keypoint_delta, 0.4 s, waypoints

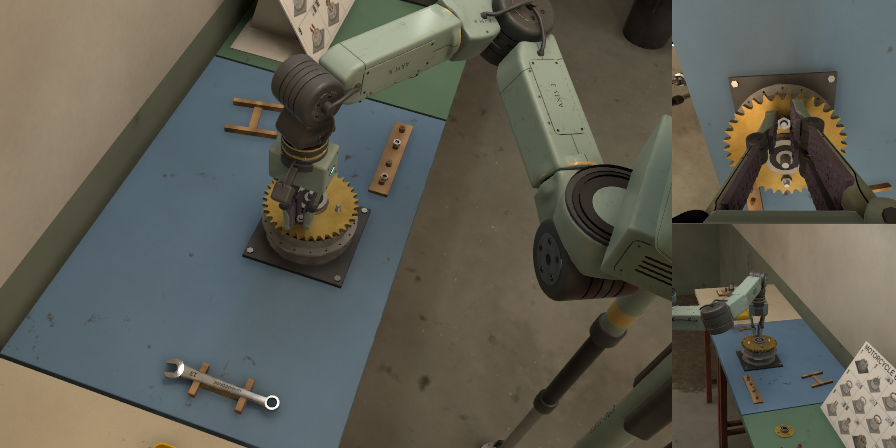R 10 794 633, 0 100 0, -93 0 37, 12. Base. Camera 903, 6 79 61, 100 -8 0

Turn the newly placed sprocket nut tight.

R502500500517500518483500481 B500500500
